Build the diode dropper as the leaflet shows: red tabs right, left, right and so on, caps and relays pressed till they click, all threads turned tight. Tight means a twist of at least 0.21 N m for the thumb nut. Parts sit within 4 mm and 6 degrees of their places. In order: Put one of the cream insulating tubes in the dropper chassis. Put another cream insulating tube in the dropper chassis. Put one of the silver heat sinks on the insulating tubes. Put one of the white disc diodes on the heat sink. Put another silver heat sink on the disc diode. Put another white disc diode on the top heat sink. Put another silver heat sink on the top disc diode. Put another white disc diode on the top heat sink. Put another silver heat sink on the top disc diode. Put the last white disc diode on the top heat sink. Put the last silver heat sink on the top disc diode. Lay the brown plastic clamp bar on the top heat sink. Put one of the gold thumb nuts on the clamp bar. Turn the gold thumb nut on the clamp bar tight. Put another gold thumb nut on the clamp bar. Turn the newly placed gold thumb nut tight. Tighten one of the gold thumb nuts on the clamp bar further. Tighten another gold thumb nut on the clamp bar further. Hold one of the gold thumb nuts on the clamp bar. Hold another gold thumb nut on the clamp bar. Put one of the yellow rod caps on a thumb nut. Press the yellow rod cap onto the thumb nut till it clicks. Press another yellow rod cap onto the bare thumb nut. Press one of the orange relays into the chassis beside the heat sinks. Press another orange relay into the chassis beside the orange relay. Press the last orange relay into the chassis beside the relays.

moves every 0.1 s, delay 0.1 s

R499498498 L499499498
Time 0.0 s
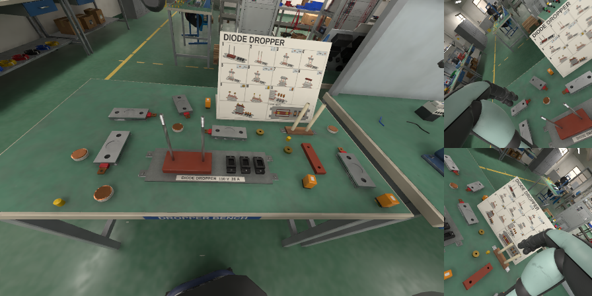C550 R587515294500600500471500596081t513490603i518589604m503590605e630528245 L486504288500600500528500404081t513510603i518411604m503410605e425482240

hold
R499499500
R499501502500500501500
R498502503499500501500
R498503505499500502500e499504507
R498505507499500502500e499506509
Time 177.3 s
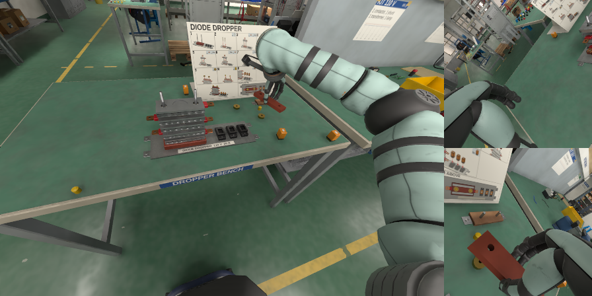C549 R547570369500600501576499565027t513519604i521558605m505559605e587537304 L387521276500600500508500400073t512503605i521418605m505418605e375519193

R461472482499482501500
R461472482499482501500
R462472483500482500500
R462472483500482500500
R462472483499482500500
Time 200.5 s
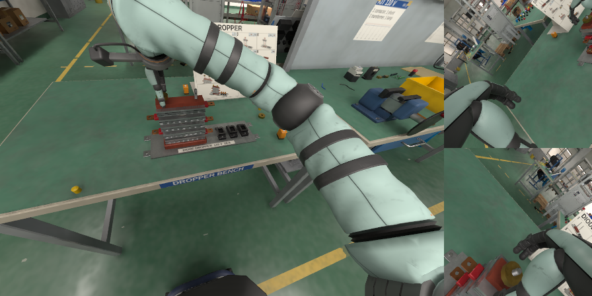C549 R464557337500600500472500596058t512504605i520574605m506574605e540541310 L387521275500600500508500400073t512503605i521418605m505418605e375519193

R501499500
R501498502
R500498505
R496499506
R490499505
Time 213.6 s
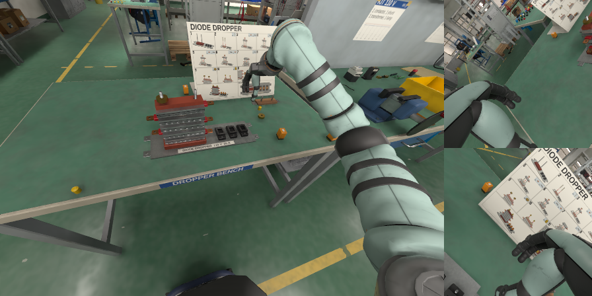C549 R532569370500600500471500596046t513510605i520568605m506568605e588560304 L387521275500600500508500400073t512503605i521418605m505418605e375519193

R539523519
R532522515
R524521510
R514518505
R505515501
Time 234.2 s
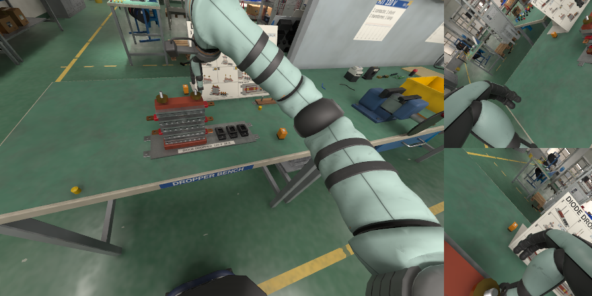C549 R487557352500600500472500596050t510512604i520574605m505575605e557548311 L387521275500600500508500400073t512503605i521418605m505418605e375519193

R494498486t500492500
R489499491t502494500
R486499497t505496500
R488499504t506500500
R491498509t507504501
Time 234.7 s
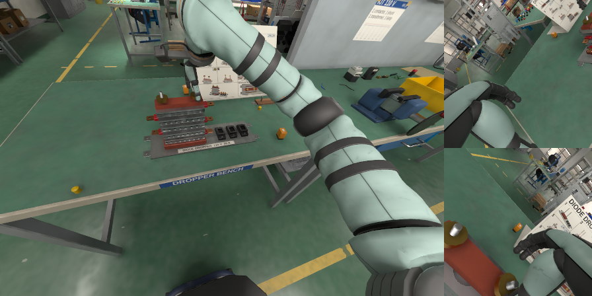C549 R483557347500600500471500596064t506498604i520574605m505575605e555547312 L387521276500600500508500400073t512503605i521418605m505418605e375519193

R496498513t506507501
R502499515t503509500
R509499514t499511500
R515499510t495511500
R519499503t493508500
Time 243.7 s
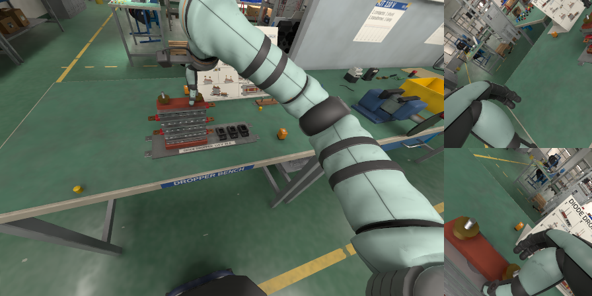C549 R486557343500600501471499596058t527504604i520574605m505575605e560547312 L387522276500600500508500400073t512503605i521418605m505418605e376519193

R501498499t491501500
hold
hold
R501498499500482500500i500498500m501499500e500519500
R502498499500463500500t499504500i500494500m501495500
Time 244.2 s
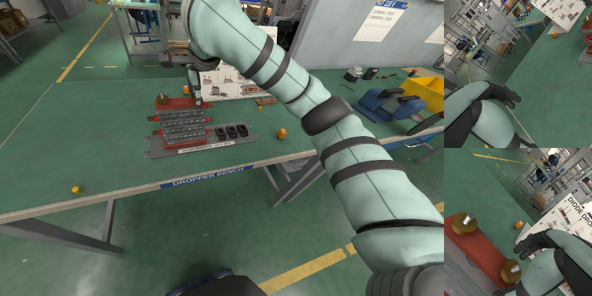C549 R486557343500600500471500596058t513504605i520574605m505575605e560546312 L387521276500600500508500400073t512503605i521418605m505418605e375519193

R503500500500457500500
R502499500500457500500t500504500i500494500m500495500e496524498
R501498499500457500500t500504500i500496500m500495500
R500499499500457500500t500504500m500495500
R501499499500457500500t500504500
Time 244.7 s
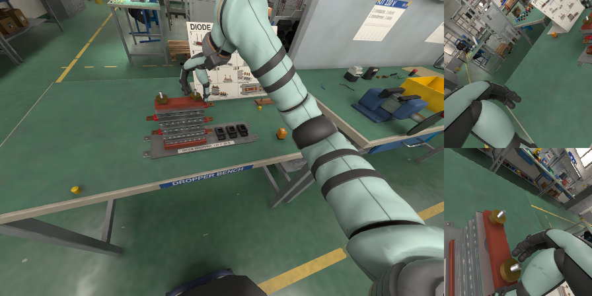C549 R486557342500600500413500549047t513509605i520567605m506569605e559559311 L387521275500600500508500400073t512503605i521418605m505418605e375519193

R502499499500457500500i500498500e479497500
R502499500501457500500t500509499i499495500m500496499
R501498500501457500500t500501500i500499500m500499500
R501498499500457500500i500501500m500501500
R500498498500460500500
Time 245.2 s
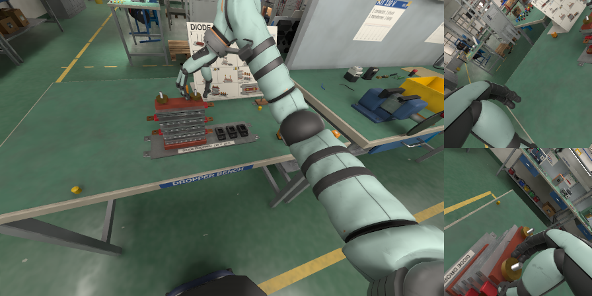C549 R486557343500600500408500460036t513515604i520563605m506564605e547551311 L387521275500600500508500400073t512503605i521418605m505418605e375519193

R500499497501476500500
R500499497501492500500
R501499497500499500500
hold
hold
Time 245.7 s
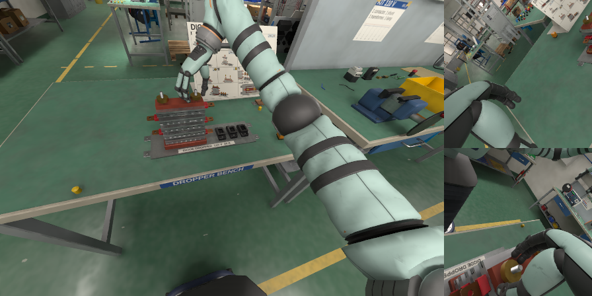C549 R486557342500600500424500434040t513513605i520565605m506566605e543547310 L387521275500600500508500400073t512503605i521418605m505418605e375519193

R501499499
Rt500503500i500498500m500497500
R501498499t500505500i500495500m500495500
R501498500t500505500m500495500
Rt500505500i500495500m500495500
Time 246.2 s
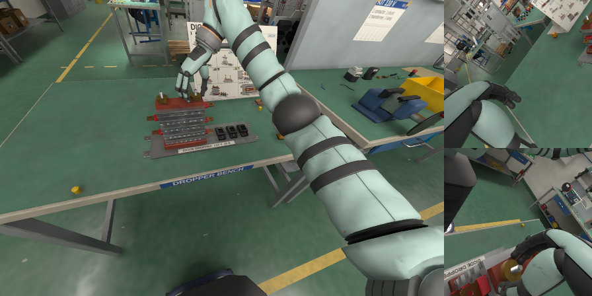C549 R485557342500600500424500435034t513516605i520562605m506562605e543547310 L387521275500600500508500400073t512503605i521418605m505418605e375519193

R501499499t500504500i500496500m500495500
Rt500504500i500496500m500495500
Rt500499500i500496500m500495500
Rt500499500i500496500m500495500
Rt500502500i500501500m500499500
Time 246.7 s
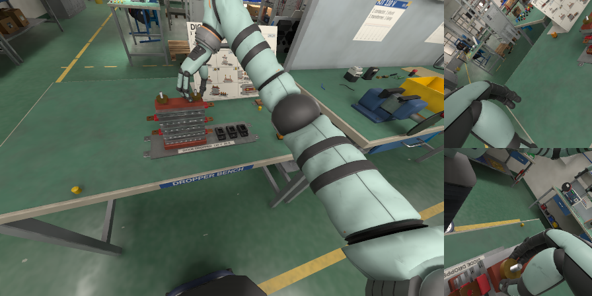C549 R485558342500600500424500435026t513518605i520557605m506556606e542546310 L387521275500600500508500400073t512503605i521418605m505418605e375519193

Rt501516497i499495499m499495498
Rt502529491i498489497m499490495
Rt504536484i498484494m499485492
Ri498484494
Ri498482493m499485493
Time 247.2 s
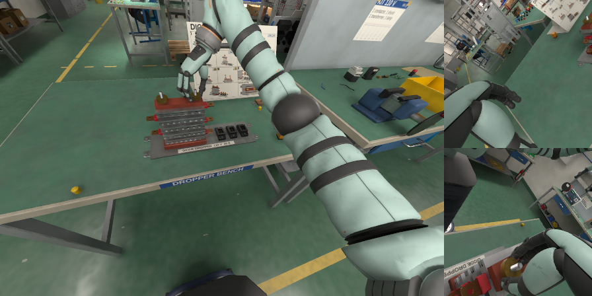C549 R485558343500600500424500435020t513522604i520556605m505553604e542546310 L387521275500600500508500400073t512503605i521418605m505418605e375519193

hold
R501498497500500500500t505533485
Rm501487494
Rm501488495
hold
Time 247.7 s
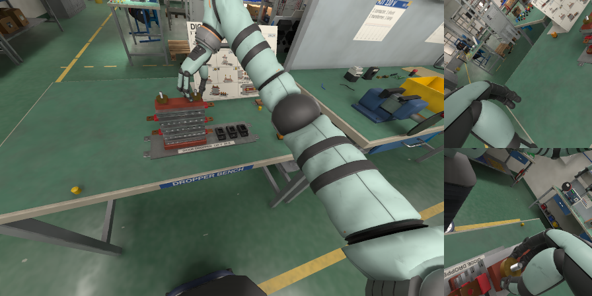C549 R485558342500600500424500435019t513522604i521556605m504552604e542546310 L387521275500600500508500400073t512503605i521418605m505418605e375519193

Rm500488495
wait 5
R501498497500516500500
R501498497500533500500
R501498498500539500500
R501498499500539500500
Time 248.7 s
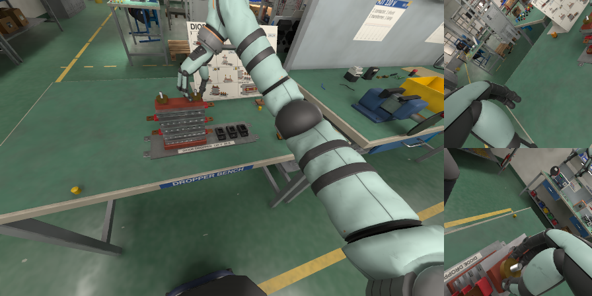C549 R485558342501600500411501455019t510522604i521554605m505552605e547551311 L387521275500600500508500400073t512503605i521418605m505418605e375519192

R500498499500539501500
R500498499500539501500
R501498499500538500500
R501498500500538500500
R501498500501539500500
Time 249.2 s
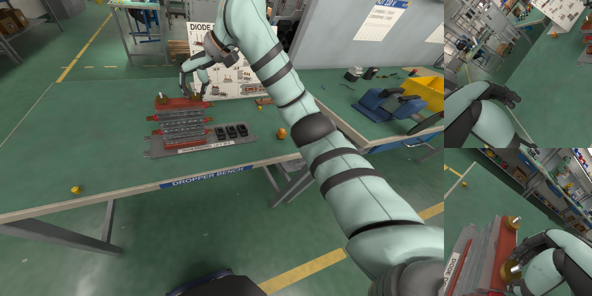C549 R485558343501600500404501527017t505523603i521553604m505553605e559557311 L387521275500600500508500400073t512503605i521418605m505418605e375519193

R501498499501539500500
R501498499500539501500e500485501
R501498500500539501500
R501498499500538500500
R500498499500538500500
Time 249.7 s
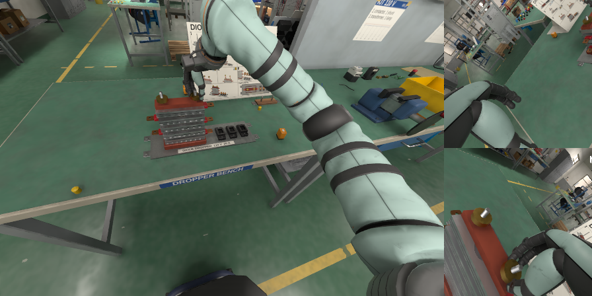C549 R485558343499600500447500585017t504523603i521552604m505553605e562549311 L387521276500600500508500400073t512503605i521418605m505418605e375519193

R500498500500539500500
R501497500500536500500
R500497500500522499500
R500497500500508499500
hold
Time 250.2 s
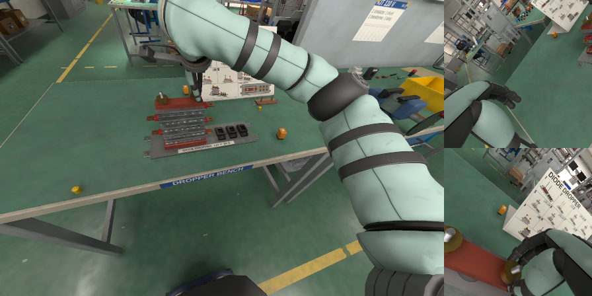C549 R486558343500600500506500600017t503523603i521552604m505553605e557534311 L387521276500600500508500400073t512503605i521418605m505418605e375519193

hold
R501498500499510500500
R501498500499518500500
R500497500500513500500
R500497500e494500500
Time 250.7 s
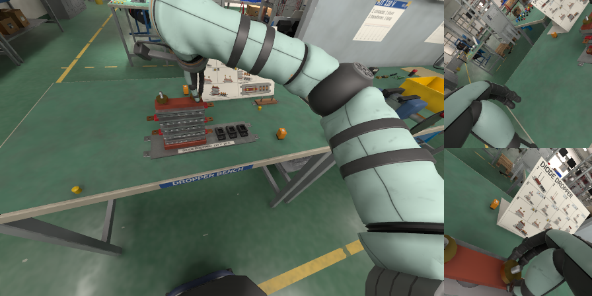C549 R486558343500600500521500598017t504523603i521552604m505553605e554530310 L387521276500600500508500400073t512503605i521418605m505418605e375519193

Re496504501
hold
R500497500500503500500
R500498499499516500500e487478493
R500498499499528500500e478461486
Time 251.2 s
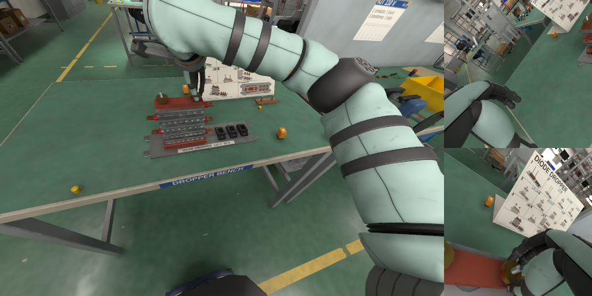C549 R486558343499600501527499596017t503523603i521552604m505553605e553529309 L387521276500600500508500400073t512503605i521418605m505418605e375519193

R500497500500521500500
R500497500500508500500
hold
hold
Rt512525491i498489496m500490496
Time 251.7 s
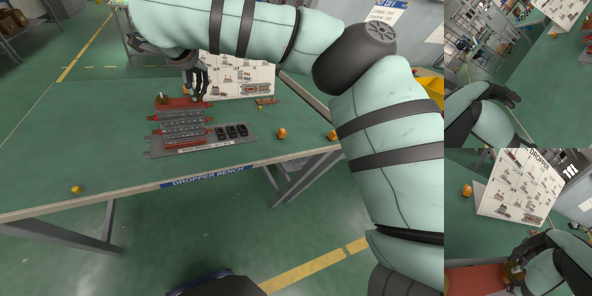C549 R486558343499600501552500585017t503523603i521552604m505553605e547518305 L387521276500600500508500400073t512503605i521418605m505418605e375519193

Rt504509499i499496499m500496499
Rt500499500i500501500m500501500
Rt500499500
Rt501499500i500502500m500502500
Rt501499500i500503500m500502500
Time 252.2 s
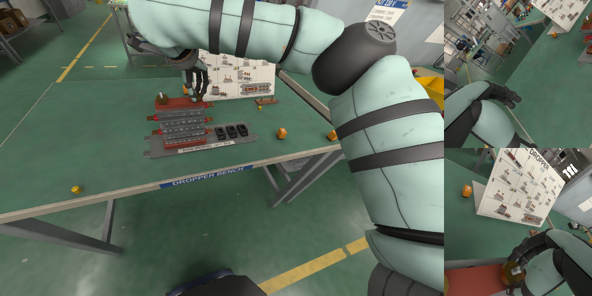C549 R486558343499600501552500585021t502520603i521553604m505554605e547518305 L387521276500600500508500400073t512503605i521418605m505418605e375519193

Rt503495500i500506501m500506500
Rt508490500i500512501m500511500
Rt510491501i499510501m500509500
Rt507496501i499506500
Rt504500501
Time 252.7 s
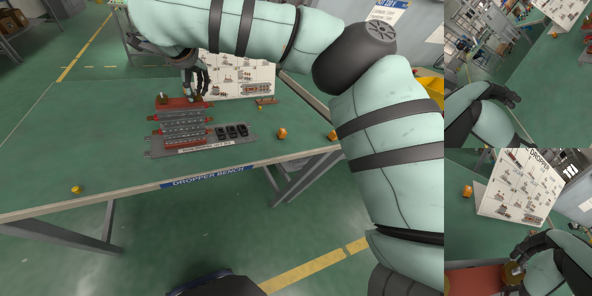C549 R486557343499600500552500585039t509512604i521564605m505564605e547518305 L387521275500600500508500400073t512503605i521418605m505418605e375519193

Rt501502500
hold
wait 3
R502498499500497500500
R501499499500481500500
R501499499500463500500
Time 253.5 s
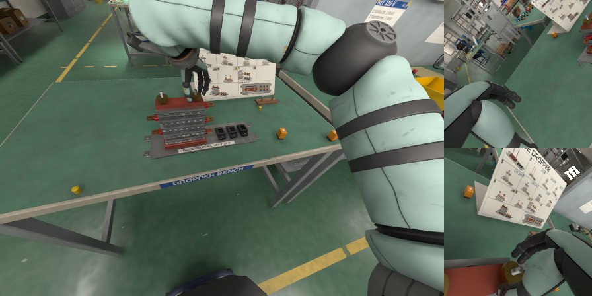C549 R486557343500600500547500588040t512513604i520565605m505566605e548518305 L387521275500600500508500400073t512503605i521418605m505418605e375519193

R502499499500455500500
R503499499500454500500
R502499499500454501500
R501499499500454501500
R501499499500454500500
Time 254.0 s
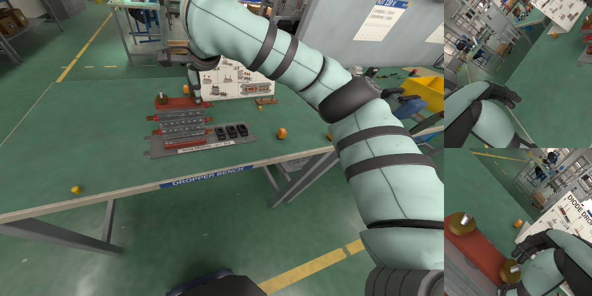C549 R486557343500600500465500594040t512513604i520565605m505566605e563536310 L387521275500600500508500400073t512503605i521418605m505418605e375519193

R501499500500454500500
R501499500500454501500e499527501
R501499500500453501500
R501499499500454500500
R501499499500454500500
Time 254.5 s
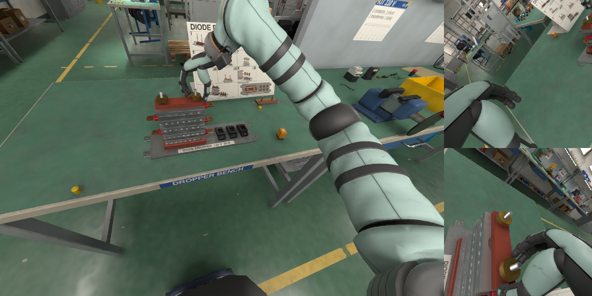C549 R486558343500600500405500532040t512513604i520565605m505566605e566550311 L387521275500600500508500400073t512503605i521418605m505418605e375519193

R501499499500454500500
R501498499500454500500
R501498499501454500500
R500499498501457500500
R499498497501473500500
